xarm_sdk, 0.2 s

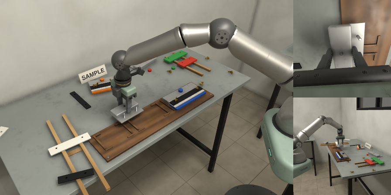R 716 -5 68, 0 0 -100, -78 62 0, 46. Camera 481 813 768, 13 -78 -61, -99 -17 0
arm.set_servo_cartesian([716.4, -4.9, 68.2, -179.9, 0.2, -128.4])
arm.set_gripper_position(359)

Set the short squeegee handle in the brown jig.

arm.set_servo_cartesian([731.3, 50.3, 72.2, -179.9, 0.2, -128.9])
arm.set_gripper_position(281)
